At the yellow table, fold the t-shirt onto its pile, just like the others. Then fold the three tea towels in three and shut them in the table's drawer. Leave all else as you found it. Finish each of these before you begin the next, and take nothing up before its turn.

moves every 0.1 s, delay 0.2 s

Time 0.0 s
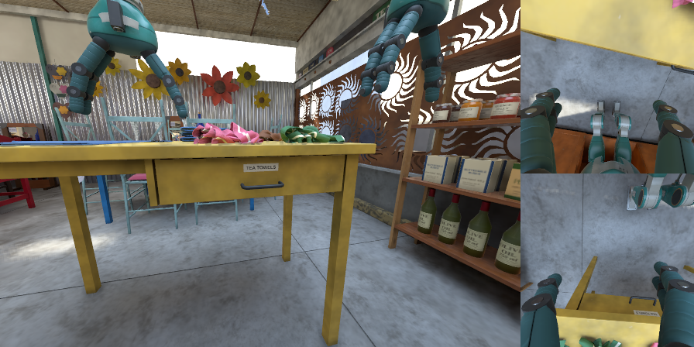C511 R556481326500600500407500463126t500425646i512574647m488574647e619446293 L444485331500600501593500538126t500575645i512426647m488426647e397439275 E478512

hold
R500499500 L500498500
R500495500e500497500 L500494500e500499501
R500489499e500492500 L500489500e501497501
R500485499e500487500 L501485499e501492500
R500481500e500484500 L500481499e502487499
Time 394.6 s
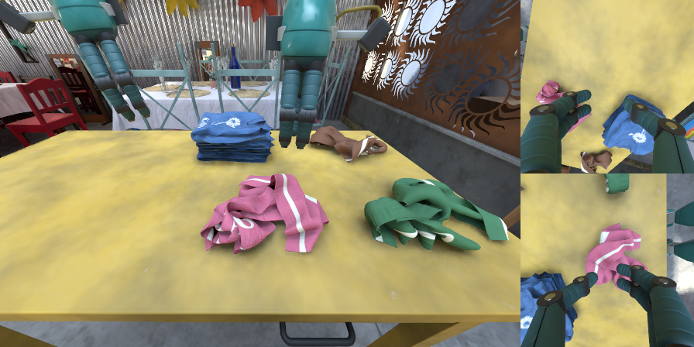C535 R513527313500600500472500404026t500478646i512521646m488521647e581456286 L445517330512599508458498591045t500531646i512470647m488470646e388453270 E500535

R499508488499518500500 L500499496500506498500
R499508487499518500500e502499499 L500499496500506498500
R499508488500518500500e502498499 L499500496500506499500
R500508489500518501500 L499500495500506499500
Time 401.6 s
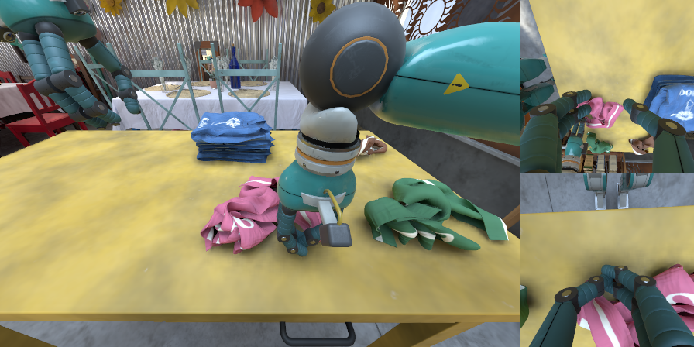C535 R516561292500600500400500499000t500499643i512500645m488497644e588508272 L446516319526597500500500600045t500531646i512470647m488470646e381454263 E500535

R500498500
R500494500500499500500
R500489500
R500486501500497500500
R500483502500493500500
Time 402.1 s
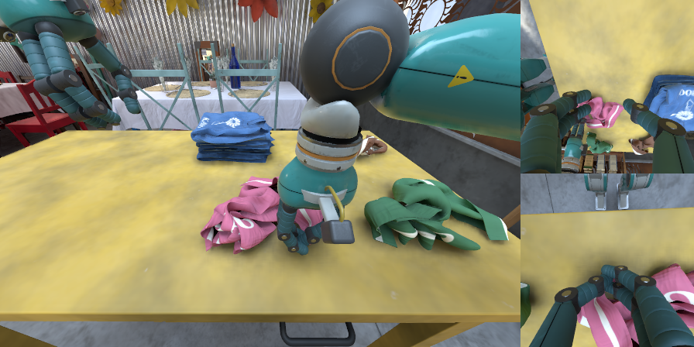C535 R516559291500600500400500499000t500499643i512500645m488497644e588507273 L446516319526597500500500600045t500531646i512470647m488470646e381454263 E500535

R500481502500489500500
R499480502500486500500t500519488
R499482503500485500500
R499482504500485500500t500501500i500501500m500504501
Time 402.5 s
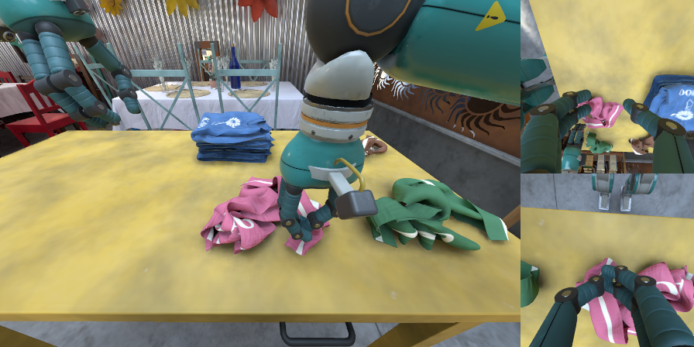C535 R516550292500600500402500481000t500499643i512500645m488497644e588502275 L446516319526597500500500600045t500531646i512470647m488470646e381454263 E500535

R499483505500485500500i500501500
R499484507500485500500i500498499m500502500
R499486507500485500500t500504498i500495498m500498499
R499487508500485500500t500502498i500496498m500500499
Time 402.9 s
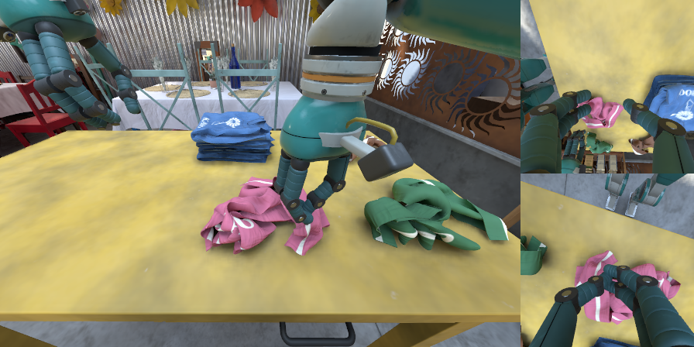C535 R516543295500600500408500462000t500499644i512503646m488500645e587496278 L446517319526597500500500600045t500531646i512470647m488470646e381454263 E500535

R498488508500485500500t500499500i500499500m500502501
R498490508501487500500t500496501i500501501m500505502
R498493507500489500500i500501500
R499495506500492500500
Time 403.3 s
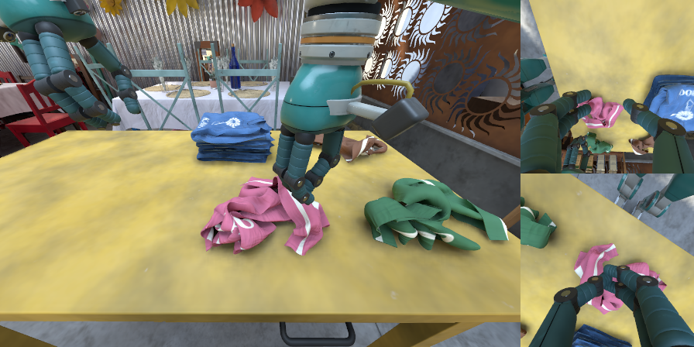C535 R515538298500600500418500443000t500498644i512503646m488500645e586492280 L446517319526597500500500600045t500531646i512470647m488470646e381454263 E500535

R499497504500495500500t500497500
Rm500505501
R500500500500499500500
hold
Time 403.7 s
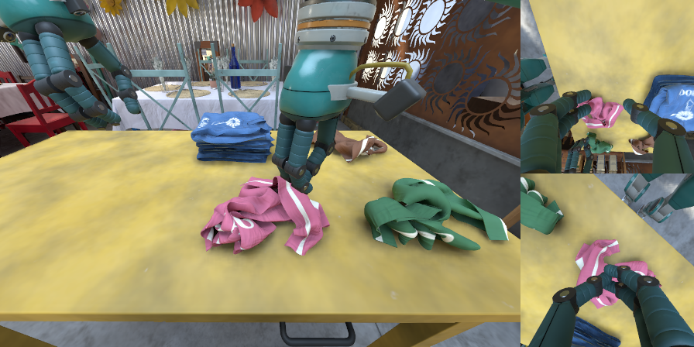C535 R514537300500600500423500436000t500497643i512503646m488500645e586490281 L446517319526597500500500600045t500531646i512470647m488470646e381454263 E500535

Rm500506502
Rt500496500
R501502499500502500500t500490501i500506501m500512503
R503505498500504500500t500481503i500516502m500521504
R504508496500505500500t500476503i500517501m500524503
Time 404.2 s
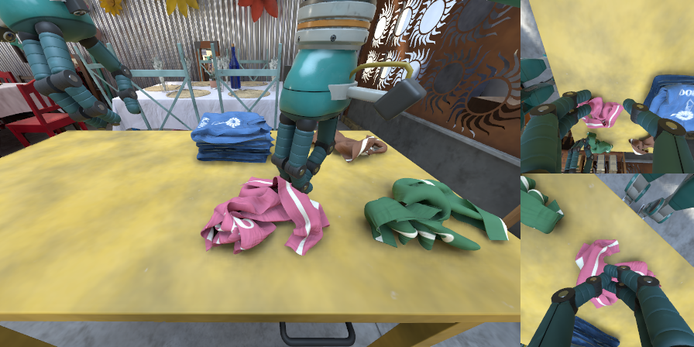C535 R515537300500600500423500436000t500497642i512503646m488500644e586490281 L446517319526597500500500600045t500531646i512470647m488470646e381454263 E500535

R505510494500507500500t500483501i500516500m500518501
R505514493500509500500t500492500m500509500
R506517493500511500500t500498500i500505500
R506519494500513500500t500501500m500500499
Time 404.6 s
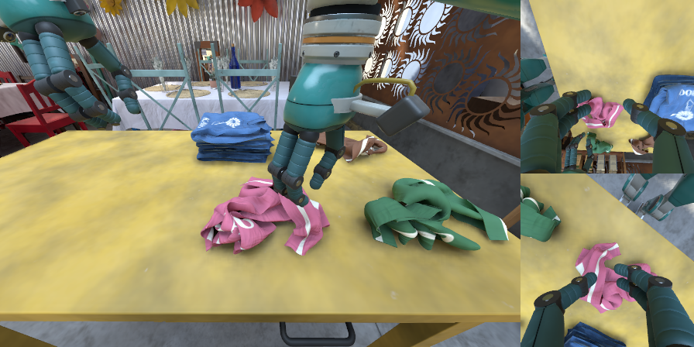C535 R517541297500600500417500445035t500472645i512523647m488526648e588494279 L446517319526597500500500600045t500531646i512470647m488470646e381454263 E500535

R505519495500513500500m500499499
R503520497500511500500t500502500
R501520498500510500500m500499500
R500517499
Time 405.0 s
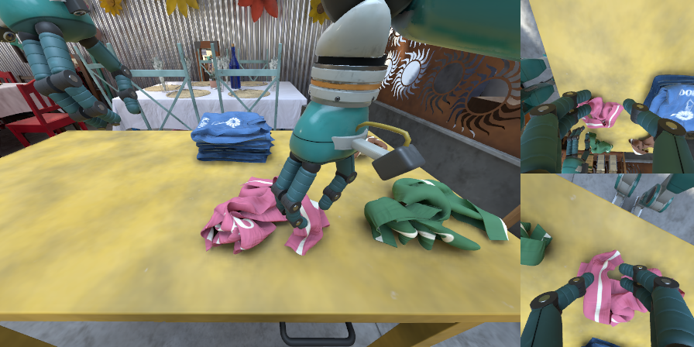C535 R519550295500600500408500461034t500473645i512524647m488525647e590499276 L446517319526597500500500600045t500531646i512470647m488470646e381454263 E500535

R500515500500502500500i500499500m500499500
R500511500
R500507500t500501501m500499500
hold
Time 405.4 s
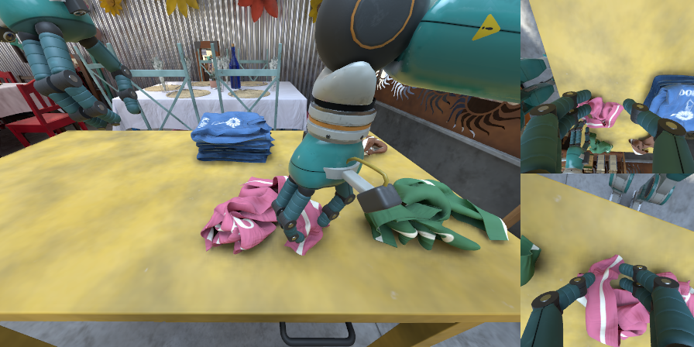C535 R519556295500600500406500466033t500474645i512524647m488525647e590502274 L446517319526597500500500600045t500531646i512470647m488470646e381454263 E500535

R500501500
hold
hold
R500502500
R500505500
